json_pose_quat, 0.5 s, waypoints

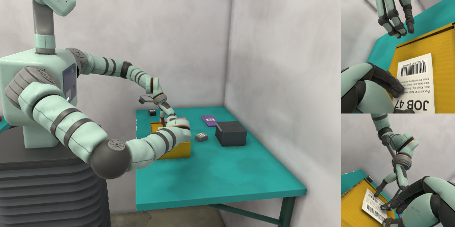R 466 -23 116, 4 60 -80, 6 80 60, 18, tips 13 24 105, 18 54 105, 4 54 105. L 471 97 82, 1 0 -100, -71 70 -1, 30, tips 12 -17 104, 17 -61 105, 4 -60 105. Base. Camera 343 -929 541, 13 93 -36, 99 -14 0
{"right": {"position": [0.466, -0.023, 0.116], "rotation": [0.009, 0.033, 0.948, 0.316], "gripper": 0.018, "thumb": [0.013, 0.024, 0.105], "index": [0.018, 0.054, 0.105], "middle": [0.004, 0.054, 0.105]}, "left": {"position": [0.471, 0.097, 0.082], "rotation": [0.003, -0.385, 0.923, -0.002], "gripper": 0.030, "thumb": [0.012, -0.017, 0.104], "index": [0.017, -0.061, 0.105], "middle": [0.004, -0.060, 0.105]}, "base": [0.000, 0.000, 0.000]}

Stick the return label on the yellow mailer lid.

{"right": {"position": [0.440, -0.083, 0.165], "rotation": [0.052, 0.172, 0.936, 0.301]}, "left": {"position": [0.470, 0.055, 0.079], "rotation": [0.000, -0.384, 0.923, 0.002], "gripper": 0.034, "index": [0.018, -0.063, 0.105], "middle": [0.004, -0.064, 0.106]}}
